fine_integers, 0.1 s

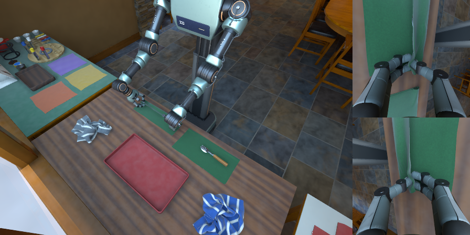R 474 -154 803, -44 24 -86, 89 -1 -46, 0, tips 0 -6 143, 12 8 145, -12 8 145. L 477 150 803, -44 -25 -86, -89 1 45, 0, tips 0 6 143, 12 -7 146, -12 -6 145. Base. Camera 1008 561 1724, -49 -38 -78, -61 79 0
47361,-15370,80304,-19257,-17945,2196,0,0,-563,14330,1152,824,14522,-1152,766,14507,47666,14956,80323,19019,-18112,-2064,0,0,590,14348,1152,-706,14559,-1151,-619,14501,0,0,0

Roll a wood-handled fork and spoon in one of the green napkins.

47520,-15370,80537,-19257,-17944,2197,1224,0,-1531,14500,1151,1479,14619,-1152,1472,14604,47662,14951,80315,19015,-18112,-2065,0,0,-163,14009,1151,53,14236,-1152,34,14207,-23,3,0
